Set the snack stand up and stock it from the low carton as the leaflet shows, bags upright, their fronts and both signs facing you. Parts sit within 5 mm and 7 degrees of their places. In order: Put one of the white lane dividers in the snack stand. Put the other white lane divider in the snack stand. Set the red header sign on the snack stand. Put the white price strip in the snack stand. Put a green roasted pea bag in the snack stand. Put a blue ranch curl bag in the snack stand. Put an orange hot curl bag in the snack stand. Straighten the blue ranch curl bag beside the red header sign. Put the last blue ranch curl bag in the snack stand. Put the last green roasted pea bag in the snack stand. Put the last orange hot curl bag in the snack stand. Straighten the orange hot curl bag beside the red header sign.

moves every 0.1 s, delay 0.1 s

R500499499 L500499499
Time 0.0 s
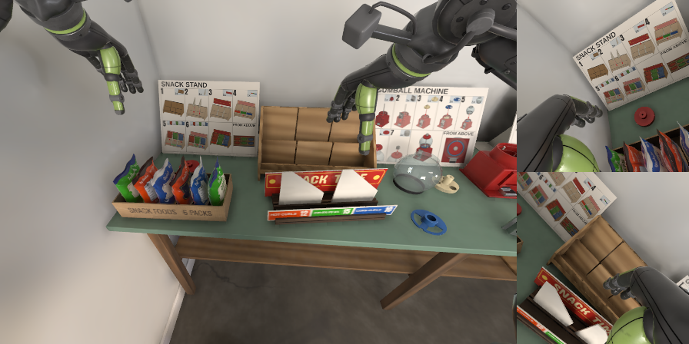C541 R542547335500600501482500598096t515488623i521606624m504606625r487607622l472604602e614531291 L434538354500600500518500402096t515512623i521394624m504394625r487393622l472396602e395528278 E490541

R500496499 L500496499
R499490499e499491501 L499490498e500491500
R499481498e499482501 L499481498e500483500
R499474498e499477501 L499474499e501477501
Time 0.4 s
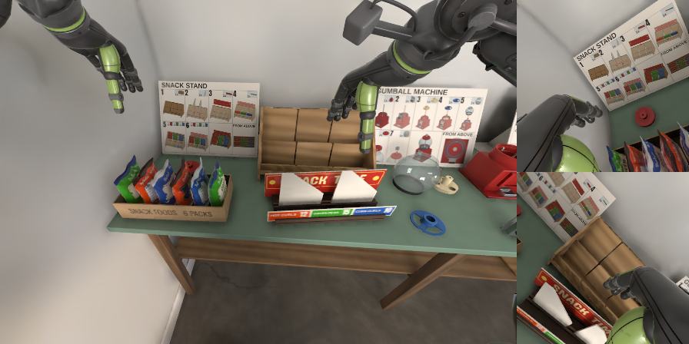C541 R542546335500600500482500598096t515488623i521606624m504606625r487607622l472604602e613531291 L433537354500600500518500402096t515512623i521394624m504394625r487393622l472396602e395528278 E490541

R500474499e499477501 L500474499e502477501
R500476499e499478500 L500476498e501478500
R500480499e500480500 L500479498e500481500
R500482498e501482500 L499482499e499482500
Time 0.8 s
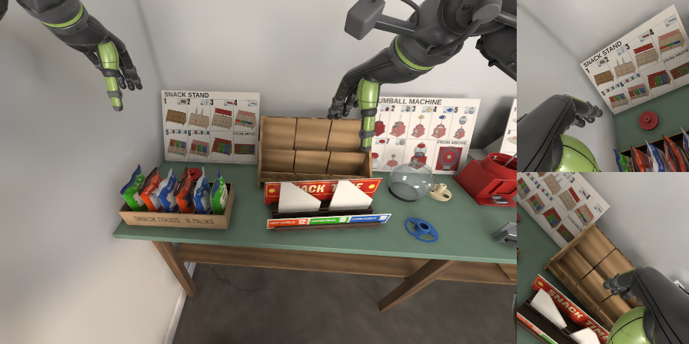C541 R542545335500600500482500598096t515488623i521606624m504606625r487607622l472604602e613530291 L434536353500600500518500402096t515512623i521394624m504394625r487393622l472396602e396528278 E490541

R499488498e501485500 L499488499e498486500
R499495499
hold
R500499498
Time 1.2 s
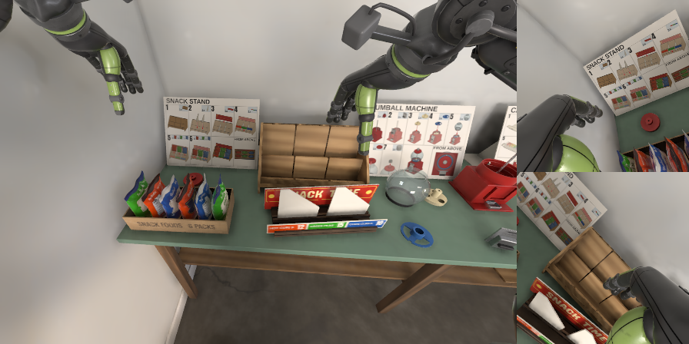C541 R542547335500600500483500598096t515488623i521606624m504606625r487607622l472604602e614531290 L433538354500600500518500402096t515512623i521394624m504394625r487393622l472396602e395529278 E490541

hold
hold
B501500498
B503498491
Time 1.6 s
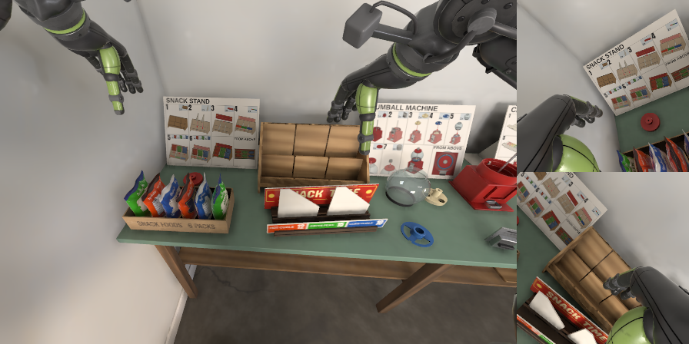C541 R542547335500600500482500598096t515488623i521606624m504606625r487607622l472604602e614531290 L433538354500600500518500402096t515512623i521394624m504394625r487393622l472396602e395528278 E490541

L500499499 B507496480
B511494469
B515492458
B518490449
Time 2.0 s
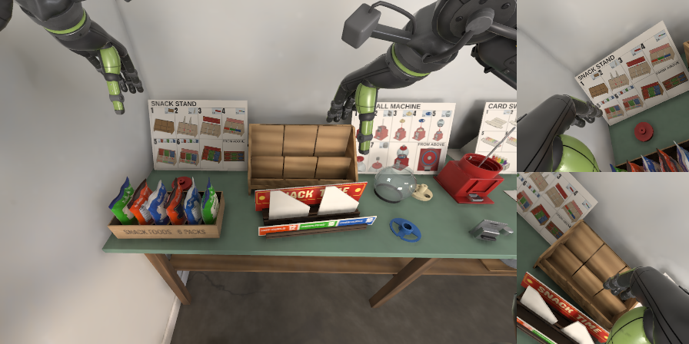C541 R542546336501600501482500598096t515488623i521606624m504606625r487607622l472604602e614531291 L434538354501600500518500402096t515512623i521394624m504394625r487393622l472396602e396529279 E490541

B520488441
B522486433
B525485428
B526484424
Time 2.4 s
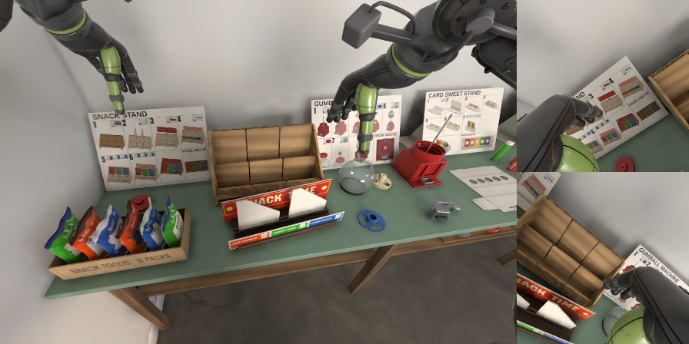C541 R542546335500600500482500598096t515488623i521606624m504606625r487607622l472604602e614531291 L434538354500600500518500402096t515512623i521394624m504394625r487393622l472396602e396529278 E490541

B526484421
B527483420
B527484421
B526484424
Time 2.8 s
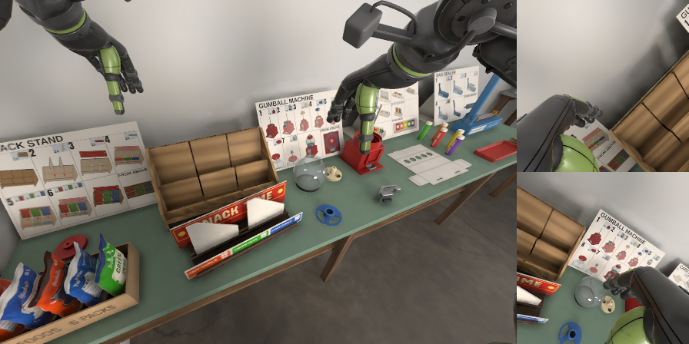C541 R542547335500600500482500598096t515488623i521606624m504606625r487607622l472604602e611531292 L434538353500600500518500402096t515512623i521394624m504394625r487393622l472396602e394528273 E490541

B525485427
B523486434
B520488440
B517490449
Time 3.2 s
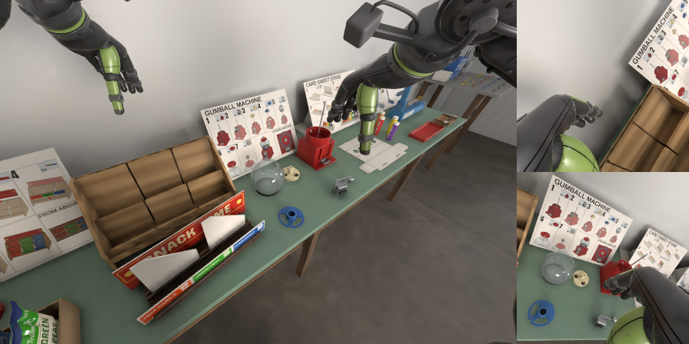C541 R542547335500600500482500598096t515488623i521606624m504606625r487607622l472604602e614531289 L434538353500600500518500402096t515512623i521394624m504394625r487393622l472396602e395528277 E490541

B514492458
B511494469
B507496479
hold
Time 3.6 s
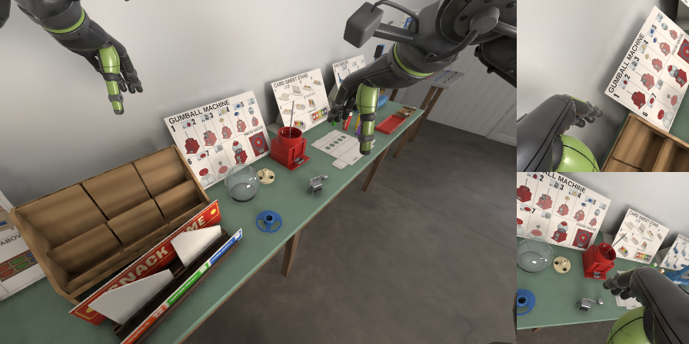C541 R542547335500600500482500598096t515488623i521606624m504606625r487607622l472604602e613531290 L433538353500600500518500402096t515512623i521394624m504394625r487393622l472396602e394528276 E490541

hold
hold
hold
hold
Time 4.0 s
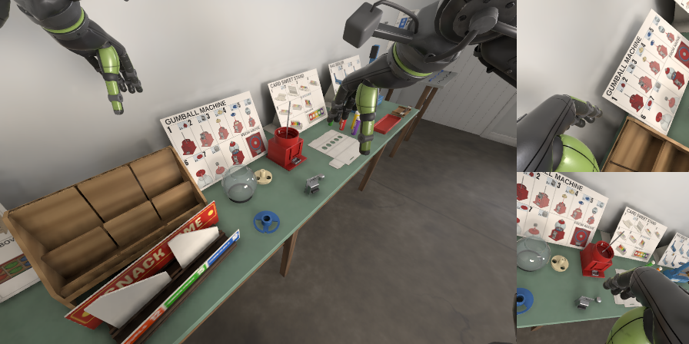C541 R542546335500600501482499598096t515488623i521606624m504606625r487607622l472604602e614531291 L434538353500600500518500402096t515512623i521394624m504394625r487393622l472396602e395528278 E490541

hold
hold
hold
hold
